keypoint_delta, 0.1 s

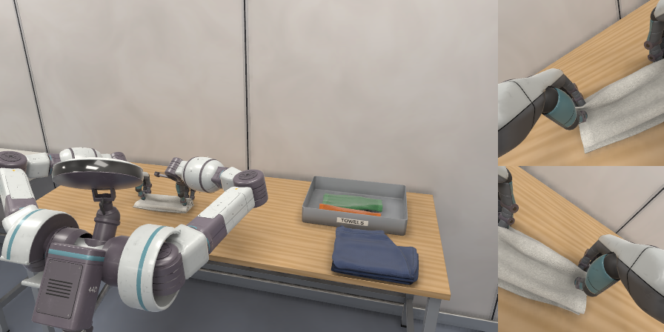R -321 968 1838, -3 100 2, 29 -2 96, 13, tips 23 45 151, 30 77 154, 6 79 153. L -535 969 1904, 7 100 1, -29 2 -96, 10, tips 23 -46 151, 30 -76 154, 6 -78 154. Base. Camera 1799, -1 40 92, 100 2 0

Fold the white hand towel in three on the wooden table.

R500501501503500511496501487t501512496i500490497m500495499 L500500500503500510497500490t501488496i500510497m500504499 B500500500
